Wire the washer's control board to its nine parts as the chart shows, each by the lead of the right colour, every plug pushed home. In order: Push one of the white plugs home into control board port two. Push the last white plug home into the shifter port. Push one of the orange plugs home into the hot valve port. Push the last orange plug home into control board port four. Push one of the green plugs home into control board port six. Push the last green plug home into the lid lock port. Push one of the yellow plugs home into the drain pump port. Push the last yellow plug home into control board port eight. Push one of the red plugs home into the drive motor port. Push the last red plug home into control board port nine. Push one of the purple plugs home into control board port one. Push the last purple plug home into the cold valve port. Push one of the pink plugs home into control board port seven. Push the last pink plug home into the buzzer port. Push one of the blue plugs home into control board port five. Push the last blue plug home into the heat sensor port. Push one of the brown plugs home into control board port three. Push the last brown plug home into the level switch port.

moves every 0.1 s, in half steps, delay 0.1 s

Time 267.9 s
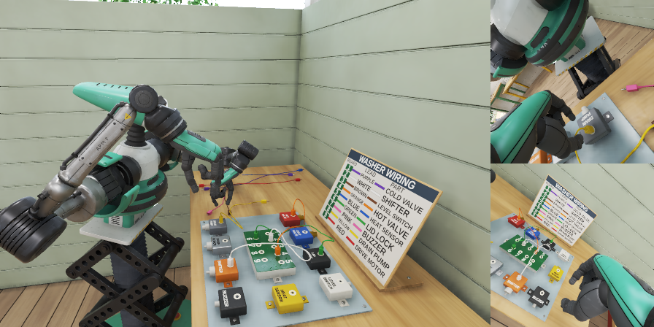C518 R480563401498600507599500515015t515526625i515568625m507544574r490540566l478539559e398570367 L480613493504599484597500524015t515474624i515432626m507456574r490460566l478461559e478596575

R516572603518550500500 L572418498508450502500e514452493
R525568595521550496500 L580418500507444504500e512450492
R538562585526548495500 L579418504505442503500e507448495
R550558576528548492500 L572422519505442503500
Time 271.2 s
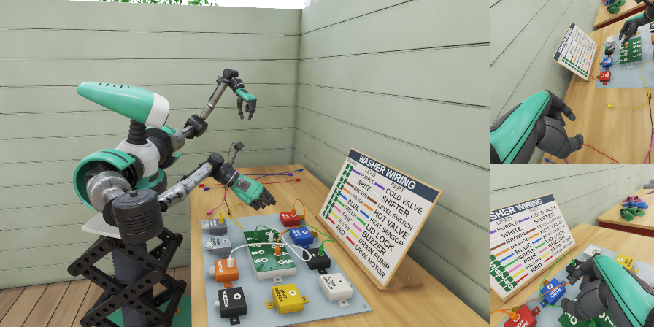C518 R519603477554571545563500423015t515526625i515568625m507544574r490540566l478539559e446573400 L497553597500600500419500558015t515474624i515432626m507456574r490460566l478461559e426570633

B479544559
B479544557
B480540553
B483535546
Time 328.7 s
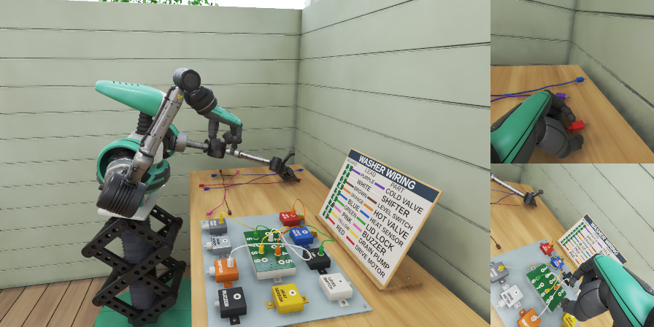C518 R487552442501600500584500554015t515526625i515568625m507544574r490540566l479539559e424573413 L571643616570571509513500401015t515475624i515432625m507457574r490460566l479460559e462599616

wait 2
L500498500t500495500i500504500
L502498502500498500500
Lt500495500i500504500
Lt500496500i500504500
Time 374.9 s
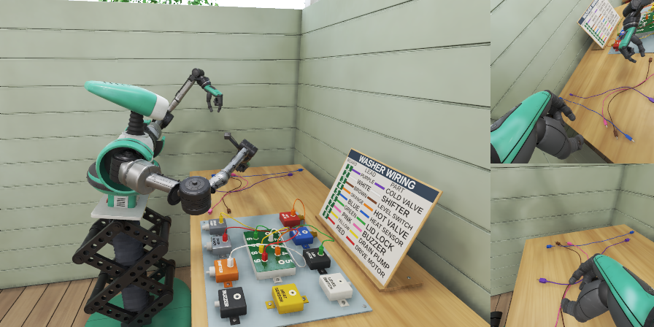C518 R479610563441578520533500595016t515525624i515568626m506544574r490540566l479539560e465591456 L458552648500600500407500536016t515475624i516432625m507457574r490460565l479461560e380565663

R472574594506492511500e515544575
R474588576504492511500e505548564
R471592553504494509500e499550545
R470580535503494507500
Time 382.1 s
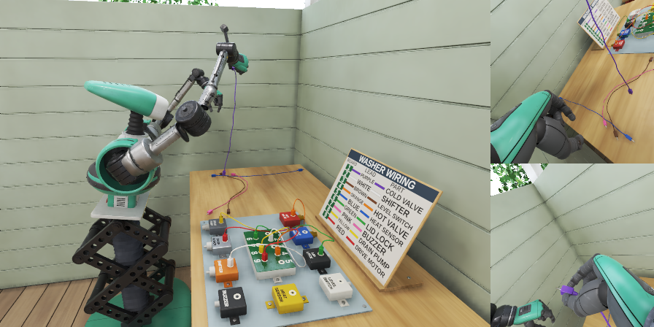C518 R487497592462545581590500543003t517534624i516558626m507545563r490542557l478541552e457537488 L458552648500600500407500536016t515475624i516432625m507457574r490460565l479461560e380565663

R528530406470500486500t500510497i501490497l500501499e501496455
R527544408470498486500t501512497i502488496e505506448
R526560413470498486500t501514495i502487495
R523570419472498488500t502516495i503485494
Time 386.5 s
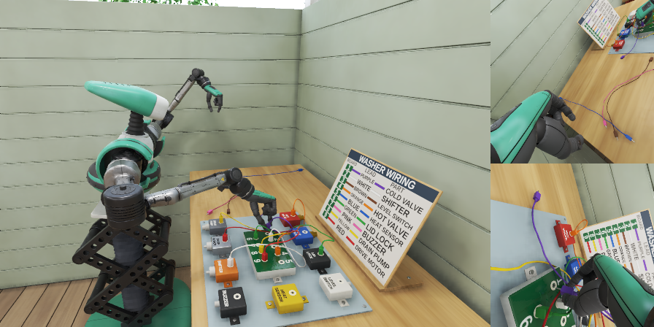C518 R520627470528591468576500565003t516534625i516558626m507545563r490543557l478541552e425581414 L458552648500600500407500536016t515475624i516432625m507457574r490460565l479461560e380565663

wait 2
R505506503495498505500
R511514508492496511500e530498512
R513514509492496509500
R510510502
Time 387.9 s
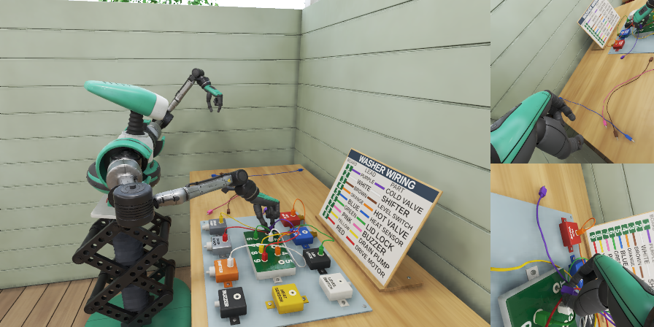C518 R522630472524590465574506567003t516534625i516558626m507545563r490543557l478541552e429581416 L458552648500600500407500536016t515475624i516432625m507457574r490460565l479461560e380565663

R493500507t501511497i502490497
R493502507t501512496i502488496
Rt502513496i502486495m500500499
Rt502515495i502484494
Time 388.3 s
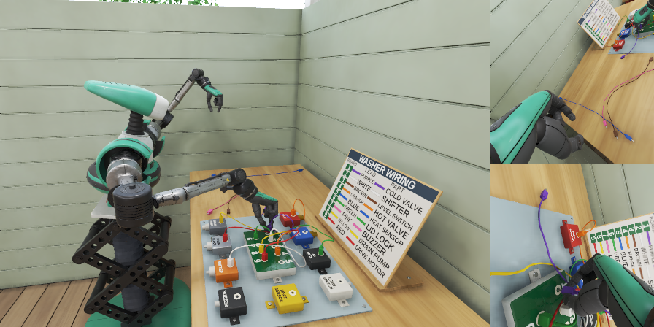C518 R521630473524590465574506567002t515535624i516559626m507545563r490543556l478542551e429581416 L458552648500600500407500536016t515475624i516432625m507457574r490460565l479461560e380565663

Rt502516494i503482493
Rt502517494
hold
Rt503519493i504480492
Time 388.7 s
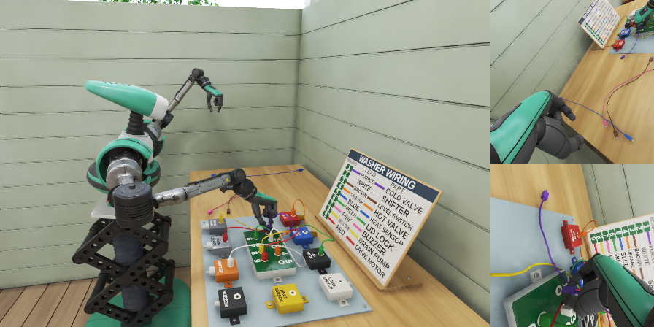C518 R521630473524590465574506567002t516535624i516558626m507545563r490543556l478542551e429581416 L458552648500600500407500536016t515475624i516432625m507457574r490460565l479461560e380565663

hold
R500500498i504479492
R498502498i501479491
R498504498t502519493
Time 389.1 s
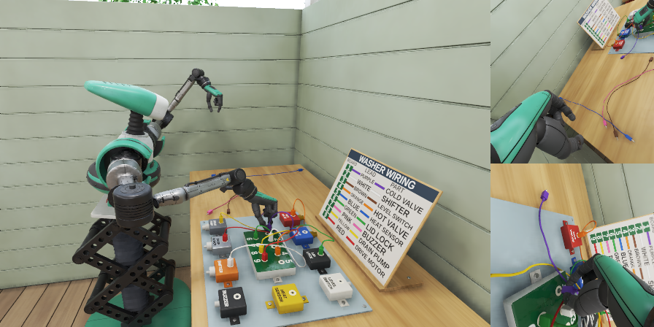C518 R521630473524590465574506567000t515536624i523558626m507545562r490543556l478542551e429581416 L458552648500600500407500536016t515475624i516432625m507457574r490460565l479461560e380565663

R497506495
R499508496
R498510498
R498510498
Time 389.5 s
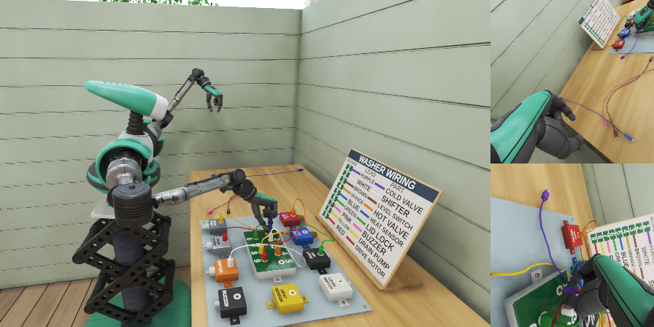C518 R520631473525590465574506567001t514535624i516558626m507545562r490543556l478542551e429581416 L458552648500600500407500536016t515475624i516432625m507457574r490460565l479461560e380565663

R499510496
R501510496
hold
hold
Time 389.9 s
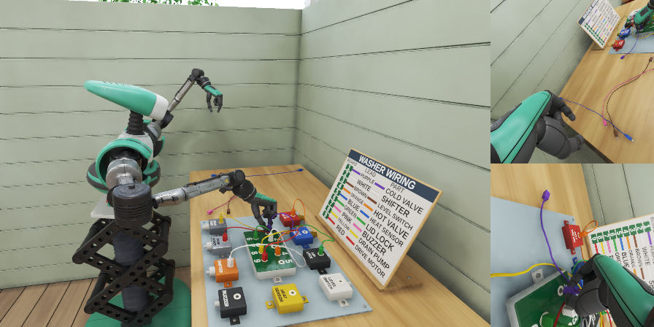C518 R520631473525590465574506567001t513535624i516558626m507545562r490543556l478542551e429581416 L458552648500600500407500536016t515475624i516432625m507457574r490460565l479461560e380565663

hold
R501504496t504522492i504477490
R498500498500500500500t504522491i504476489
hold
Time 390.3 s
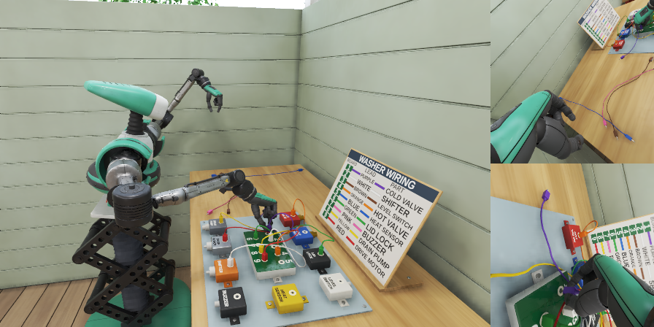C518 R520631473524590465574506567001t513535624i516558626m507545562r490543556l478542551e429581416 L458552648500600500407500536016t515475624i516432625m507457574r490460565l479461560e380565663

Rt504523491
R499504496
R499506496
hold
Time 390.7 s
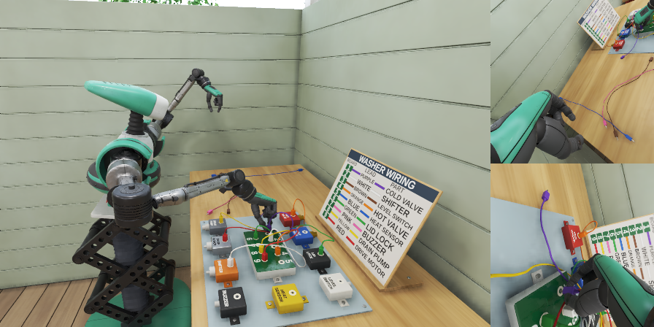C518 R520631473525590465574505567001t513536624i518558626m507545562r490543556l478542551e429581416 L458552648500600500407500536016t515475624i516432625m507457574r490460565l479461560e380565663

R497508495
R497510495
hold
R499508494
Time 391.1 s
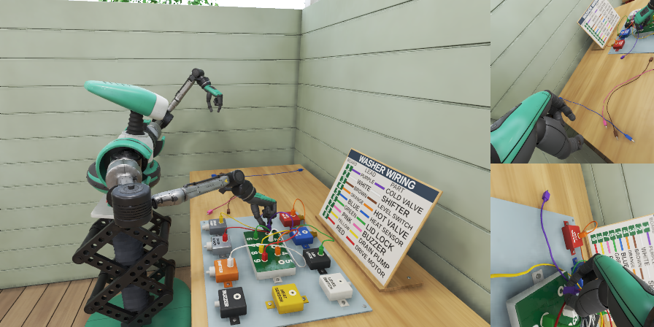C518 R520632473525590465574505567001t512536624i518558626m507545562r490543556l478542551e428581416 L458552648500600500407500536016t515475624i516432625m507457574r490460565l479461560e380565663

hold
hold
R501502494513502509500t505520493i502479491m500500501r500500501l500500501
R503496495527502518500t504510497i501489496m500499505r500500503l500500503
R504496493532500521500t503498500i499502499m500498508r500498505l500499505
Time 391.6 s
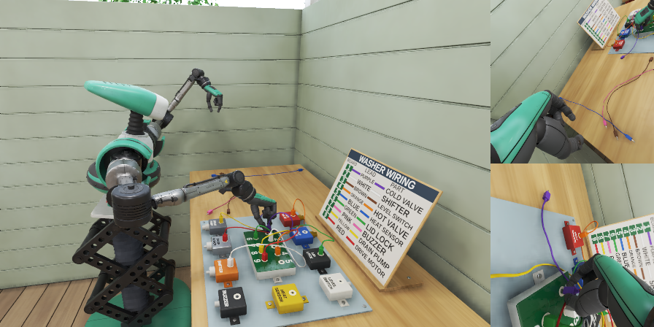C518 R520632473522593470574504567001t512535624i518558626m507545563r490543556l478542551e428581416 L458552648500600500407500536016t515475624i516432625m507457574r490460565l479461560e380565663

R504492493531500519500t502494500i498507500m500500506r500497508l501498505
R503472495520502510500t502493500i498507500m499500506r500498507
R503456496t502494500i498506500m499500502r500499506l500499502
R500464498502500500500t501498500i499502500m500500502l500500502
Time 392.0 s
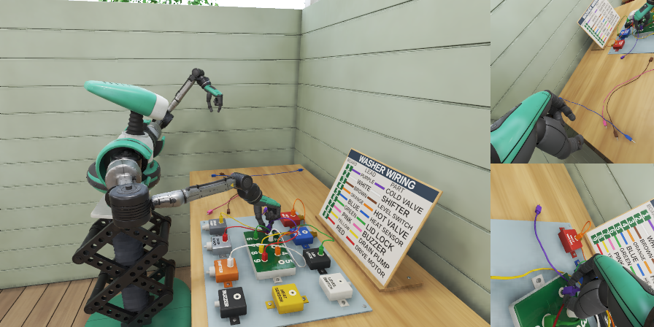C518 R520628473512598487575500567010t515530624i516565626m506544571r490540565l479540557e427581415 L458552647500600500407500536016t515475624i516432625m507457574r490460565l479461560e380565663

R500484500i499500500m500500502r500500501l500500502
hold
Ri500499500m500500502
Rl500499501
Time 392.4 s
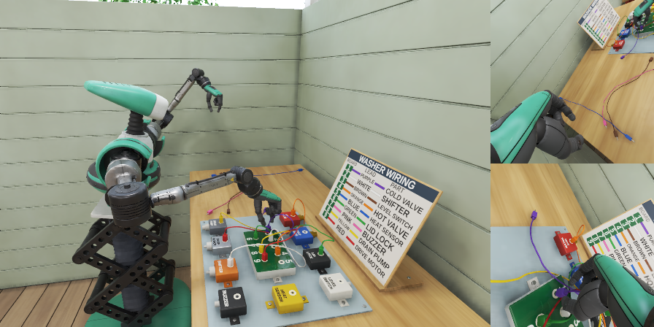C518 R520625473511599487574500567011t516529624i515566626m506543574r490540567l478540559e428580415 L458552648500600500407500536016t515475624i516432625m507457574r490460565l479461560e380565663

hold
Rt499502500i500497500
R498500500500500498500t499504500i500495500
R498500498503498495500i500494500
R498500498506498493500t500504500i501494500
R498500498506498493500t500503500i501495500
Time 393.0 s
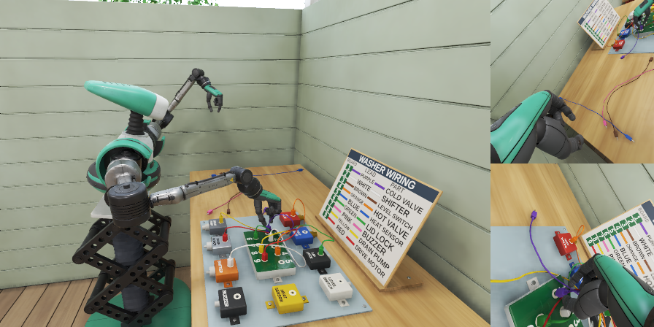C518 R520625473514598488574497567005t515532624i515560626m506544574r490540566l478539559e426580415 L458552648500600500407500536016t515475624i516432625m507457574r490460565l479461560e380565663

R498500498505498495500t500503500
R498500498505498495500t500503501
R500502500t500499500i500498499
R500504500t501504499i501493498m500500499r500500499l501500499
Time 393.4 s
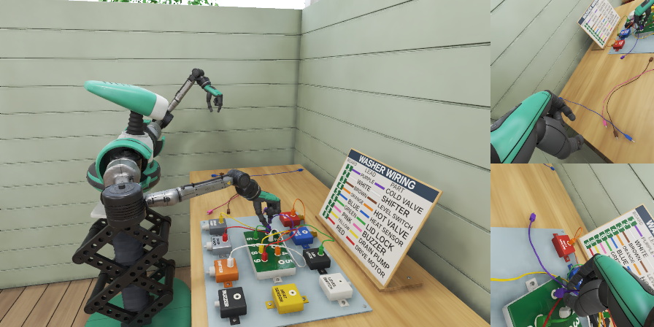C518 R520625472518598492573492568000t515535625i516556626m506544574r490540566l478539559e424580414 L458552648500600500407500536016t515475624i516432625m507457574r490460565l479461560e380565663

R500508500t500502500i499500500m499500500l501500500
R498512498
R498516498i500502500m500500501
R500518498t500505498i501494498m501500499r500500499l500500499
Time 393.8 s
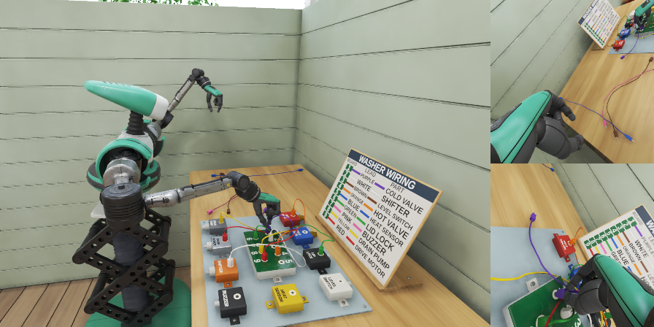C518 R520627472518598492573492568000t515537625i516555625m506544574r490540566l479539559e424580414 L458552648500600500407500536016t515475624i516432625m507457574r490460565l479461560e380565663

R498524498i501494499m501500497r500500497l500500498
R498532498t501503499l500500497
R501534496t501504499m500500497r500500497
R501532494i501495498m500500497r500500497l500501498
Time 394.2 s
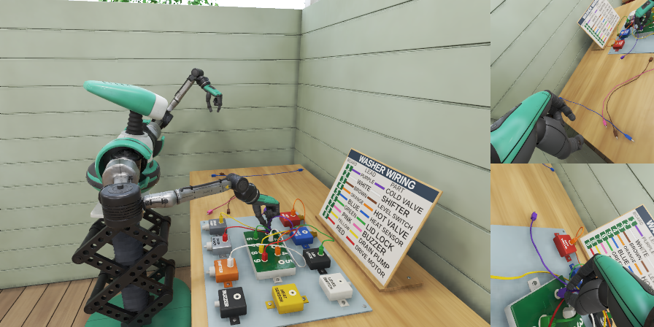C518 R520629473519598493573491568000t514538624i516554626m507544571r490540563l479539557e423581414 L457552648500600500407500536016t515475624i516432625m507457574r490460565l479461560e380565663

R501524494t501503499m500500497r500501498l500501498
R499526494t501502500i500497499l500501499
Rm499500500
Rt501504499i501495498
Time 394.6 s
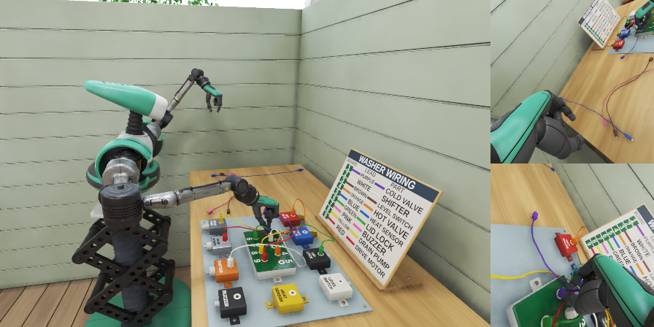C518 R520629473519598493573490568000t514538624i516555625m507544568r490541561l478540555e423581414 L457552648500600500407500536016t515475624i516432625m507457574r490460565l479461560e380565663

Ri501495498
Rt501502500i500496499
R501524494t501503500i501495499m501500500
R501516496497500504500t501501500i500496499r500500501
R502502498494500507500t501496500i500503500m500500502r500500502l500500502
R502490502492500509500t501489500i499510500m500499504r500499504l501498503
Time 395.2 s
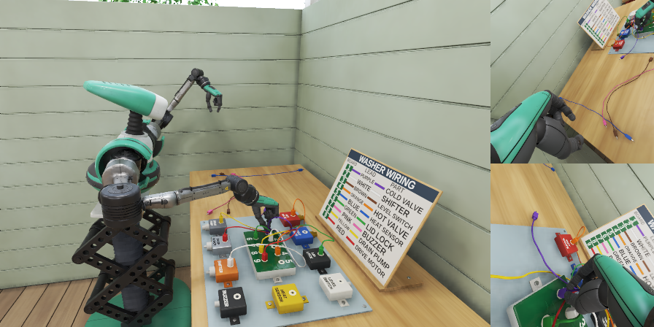C518 R520629473519598492573492568000t514538624i516555626m507544569r490541561l478540555e424581414 L457552648500600500407500536016t515475624i516432625m507457574r490460565l479461560e380565663

R501478504490500510500t501488501i499513500r500499504l500499504
R499476504492500509500t500490501m500500502r500500502
R497482504t500495500m500500502r500500502
R498494502
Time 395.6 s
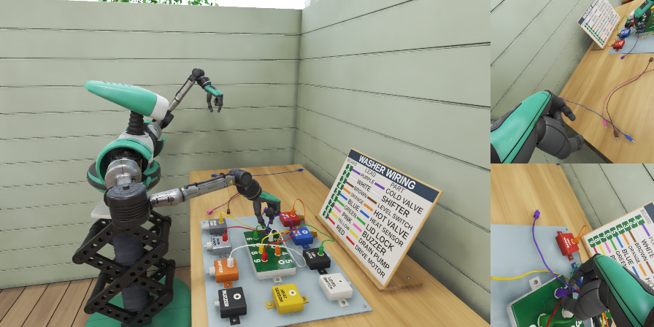C518 R520626473512598487573500568014t515526625i515567626m506543573r490540565l478539559e427581415 L458552647500600500407500536016t515475624i516432625m507457574r490460565l479461560e380565663

Rm500500501
hold
hold
hold
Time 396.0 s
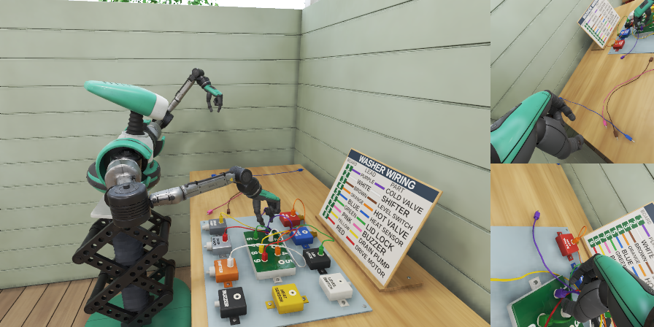C518 R520626473512598487573500568015t515525624i515568626m506543574r490540566l478539559e427581415 L458552648500600500407500536016t515475624i516432625m507457574r490460565l479461560e380565663

R498488502
R495474503
R494452507500504498500
R494440511500508500500
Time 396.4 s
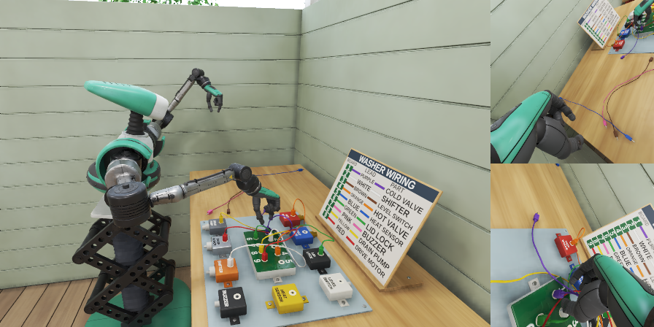C518 R519621474513598487574500568015t515525624i515568626m506543574r490540566l478539559e427580415 L458552648500600500407500536016t515475624i516432625m507457574r490460565l479461560e380565663

R492438517500520500500
R493448523502532502500
R497462536505544503500e528484512
R497476553511552506500e542486523
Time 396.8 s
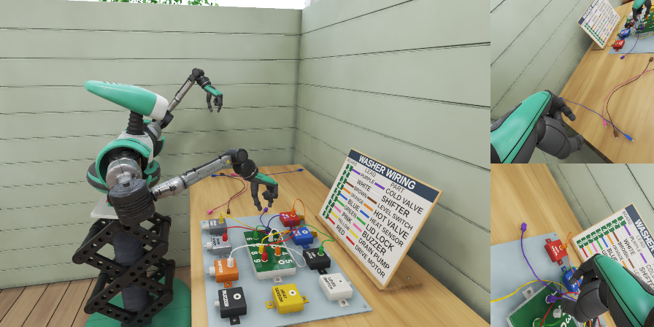C518 R517610478509599486586500552015t515525624i515568626m506543574r490540566l478539559e431578417 L458552648500600500407500536016t515475624i516432625m507457574r490460565l479461560e380565663

R496486571517554508500
R495496585523554507500
R494504591527552506500
R494512589530550504500
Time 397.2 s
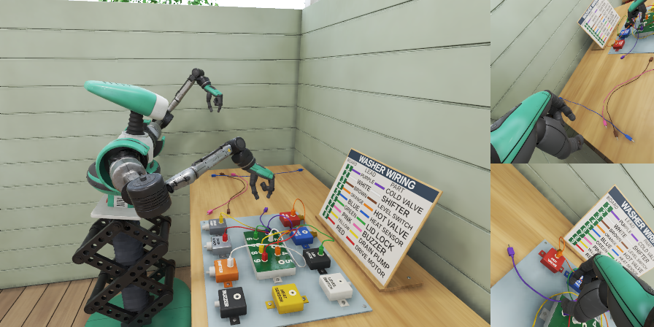C518 R516609495501600499599499516015t515525624i515568626m506543574r490540566l478539559e441577423 L458552648500600500407500536016t515475624i516432625m507457574r490460565l479461560e380565663

R492528580535544501500
R492542570541540498500
R492558558546536495500
R494568548546532493500e493526494
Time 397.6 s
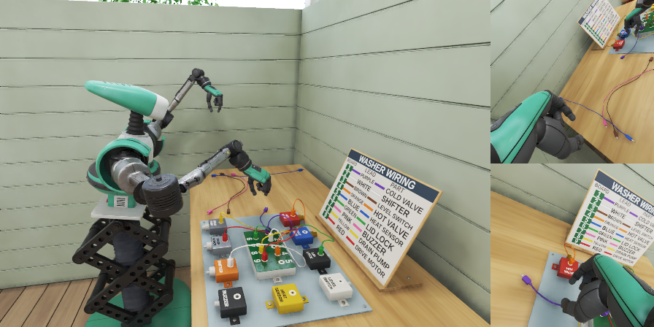C518 R515617510504597525599499487015t515525624i515568626m506543574r490540566l478539559e445581427 L458552648500600500407500536016t515475624i516432625m507457574r490460565l479461560e380565663

R498570540547528491500
R499562535543524490500
R503554527539518490500
R502546521533514488500
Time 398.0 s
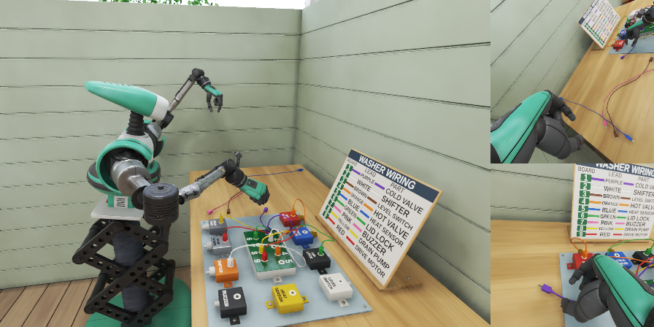C518 R515629519516585550595500470015t515525624i515568626m506543574r490540566l478539559e443587426 L458552648500600500407500536016t515475624i516432625m507457574r490460565l479461560e380565663

R503534513524510491500
R502522509516508493500
R501510504509504498500
hold
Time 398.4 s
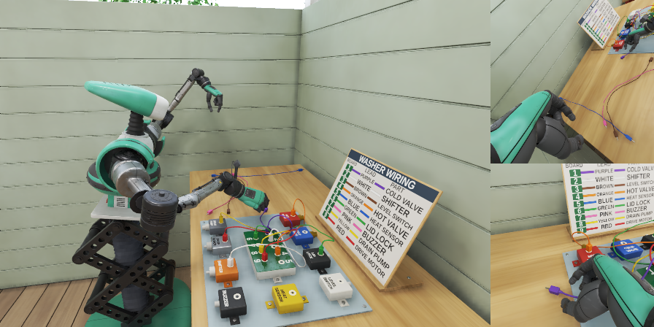C518 R516634521523577560594500465015t515525624i515568626m506543574r490540566l478539559e442591425 L458552648500600500407500536016t515475624i516432625m507457574r490460565l479461560e380565663

hold
R505504505
R510508510
R516516522
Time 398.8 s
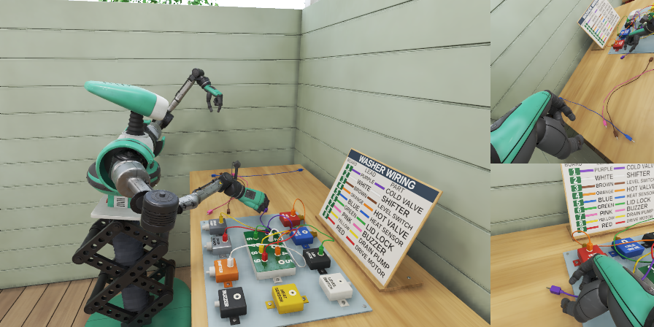C518 R517635522523577560594500465015t515525624i515568626m506543574r490540566l478539559e443591426 L458552648500600500407500536016t515475624i516432625m507457574r490460565l479461560e380565663

R521520527
R523526529
R518528524
R511526517e515508517
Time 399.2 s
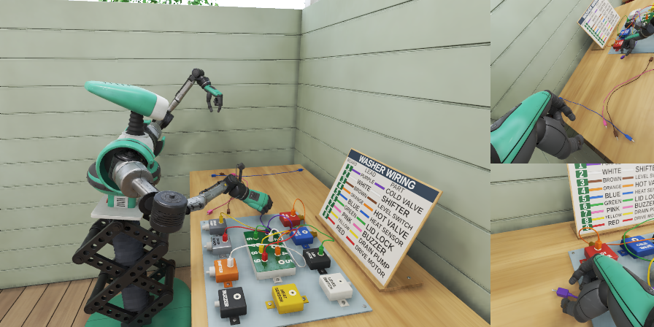C518 R521640528522577560594500465015t515525624i515568626m506543574r490540566l478539559e448595431 L458552648500600500407500536016t515475624i516432625m507457574r490460565l479461560e380565663

R506520509
R503512507
R499510504
R500504500
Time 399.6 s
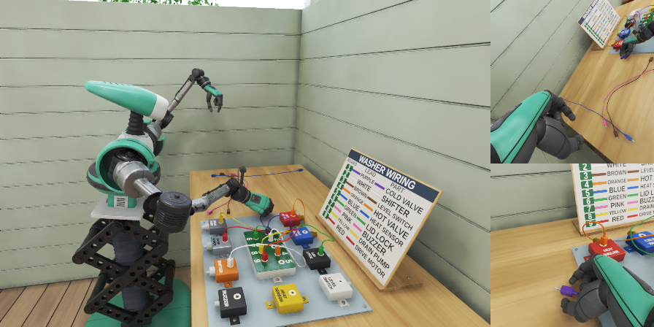C518 R522643529523577560594500465015t515525624i515568626m506543574r490540566l478539559e449595433 L458552648500600500407500536016t515475624i516432625m507457574r490460565l479461560e380565663

hold
hold
R500500500
hold
R500502500
R500504500
R500506500
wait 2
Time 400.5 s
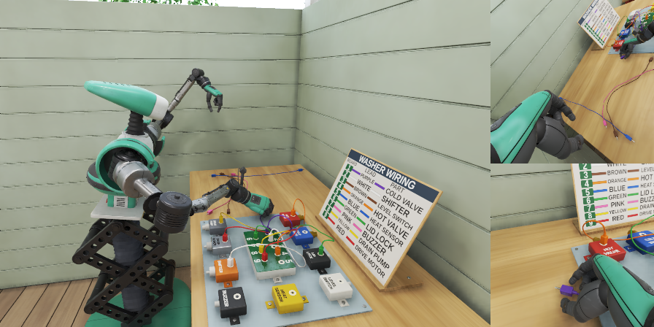C518 R522643529523577560594500465015t516525624i515568626m506543574r490540566l478539559e449596433 L458552648500600500407500536016t515475624i516432625m507457574r490460565l479461560e380565663

R500504502t499502501i500497500
Rt499504500i500494500
hold
R502504502t499506500i500494500
Ri501494500
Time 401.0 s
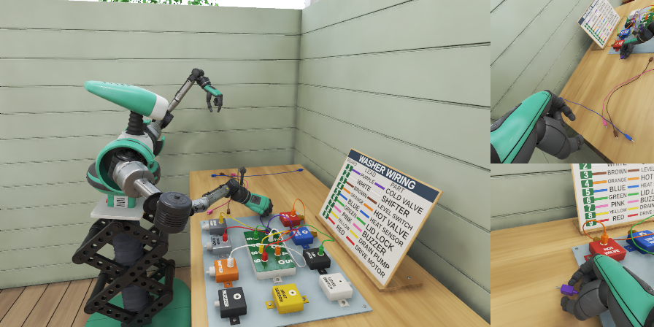C518 R522643530523577560594500465010t516528624i515563626m506543574r490540566l478539559e449596433 L458552648500600500407500536016t515475624i516432625m507457574r490460565l479461560e380565663

Ri501494500
Rt499505500i501494500
Rt498506500i500494500
Rt498505498i500495498r500500499
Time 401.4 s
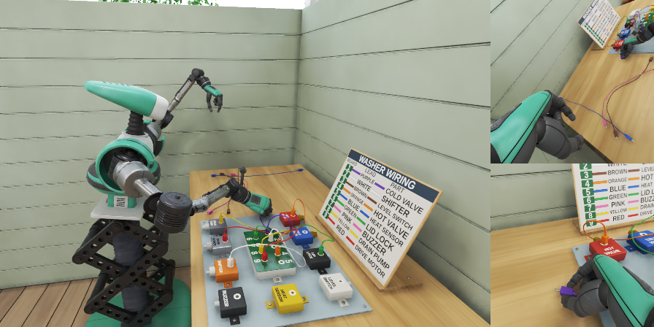C518 R522643530523577560594500465004t517532625i516558627m506543574r490540566l478539559e449596433 L458552648500600500407500536016t515475624i516432625m507457574r490460565l479461560e380565663

Rt499511496i501489495m500500497r500500498l501500498
Rt500518493i503483492r500500497
R500498500t500519493m500500497r500500497l501501497
R500488500498500502500m500500497r500500497
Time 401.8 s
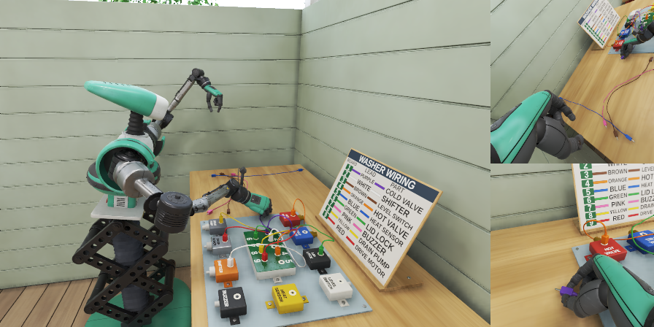C518 R522643530523577560594500465002t517533624i516556625m506543572r491540564l479539557e449596433 L458552648500600500407500536016t515475624i516432625m507457574r490460565l479461560e380565663

R503470496493496503500t500515495i503486495m500500497r500500497l500500498
R508450491487490503500t500510497i502491497m500500497r500500497l500500498
R515434477478480506500t500508498i501492498m500500497r500500497l500500498
R520422461472468507500m500500497r499500497l500501498
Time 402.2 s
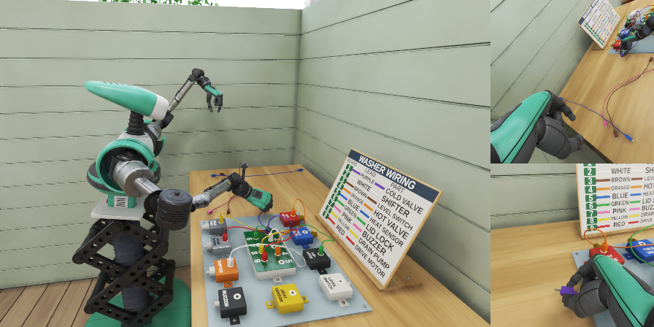C518 R523635527517582554596500471002t516533624i517557626m507544568r491540560l479540555e450591433 L458552648500600500407500536016t515475624i516432625m507457574r490460565l479461560e380565663

R516416450470458506500i501491497m500500497l500501498
R505414444469452504500t501509498m500500497r500501498l500501498
R494416438467452501500l500501498e480452478
R487416434467450499500i501492497m500501498
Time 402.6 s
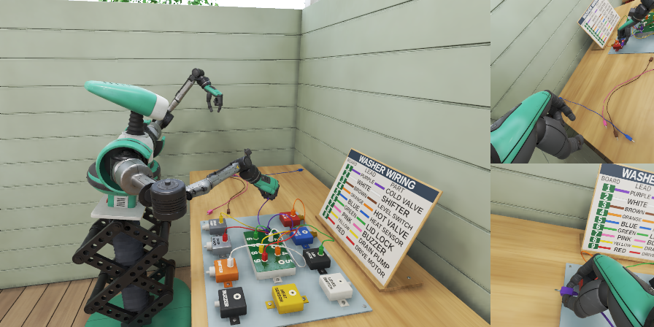C518 R524619516500593538600499502003t516532625i516557626m507544565r490541558l478541552e447581429 L458552648500600500407500536016t515475624i516432625m507457574r490460565l479461560e380565663

R483422433466450497500t501510497i501490497r499501499
R487428432466450495500t501512496i502488496
R500444429467452491500t501514496i502487495r499501499
R518464422468450489500t501515495i503485494m500500499r500501499
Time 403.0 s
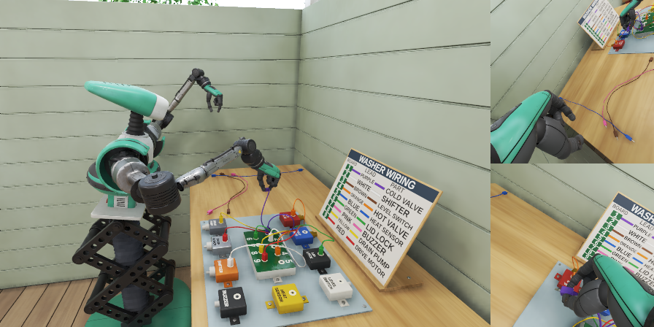C518 R522605501495599515593499536003t516533624i516557626m507545563r490541557l478542551e443576425 L458552648500600500407500536016t515475624i516432625m507457574r490460565l479461560e380565663

R533486417468450485500t501513496i502487495l500500499
R544498413471450482500t501511497i502489496r500502499
R551512419471452480500t501513496i502487495
R559522430474452478500t501515495i502485494
